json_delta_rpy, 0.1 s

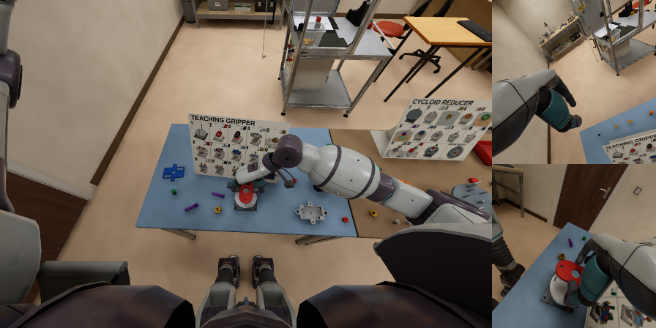R 332 -2 121, -16 6 -99, 3 100 6, 28, tips 25 25 133, 24 92 136, 9 56 79. L 663 181 651, 0 0 -100, -100 0 0, 12, tips 22 -35 154, 23 -81 155, 9 -54 93. Base. Head 0 60. Camera 99 -1 748, 50 0 -87, 0 -100 0

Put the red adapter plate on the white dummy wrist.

{"right": {"position": {"x": -0.2, "y": 0.1, "z": -1.0}, "grip": 0.11, "thumb": {"thumb_x": -1.0, "thumb_y": -0.6, "thumb_z": 1.0}}}
